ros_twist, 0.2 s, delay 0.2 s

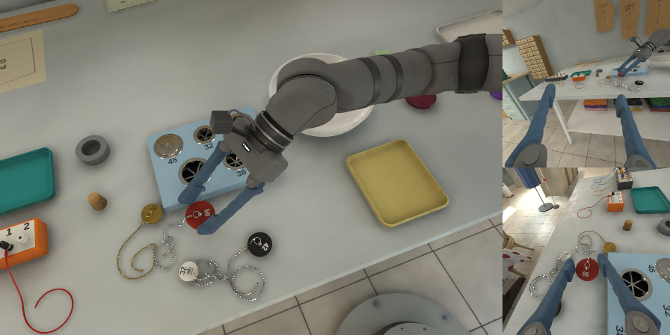R 636 -73 58, 53 62 -59, 76 -65 0, 48. L 489 322 147, 77 -64 -7, -61 -70 -35, 124. Camera 472 110 572, 18 -47 -86, -96 -28 -4

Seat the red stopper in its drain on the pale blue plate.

right_twist: {linear: {x: 0.084, y: -0.146, z: -0.040}, angular: {x: -0.01, y: -0.01, z: 0.29}}
right_gripper: {position: 0.038}
left_twist: {linear: {x: 0.000, y: 0.000, z: 0.000}, angular: {x: 0.00, y: 0.00, z: 0.00}}
left_gripper: {position: 0.124}
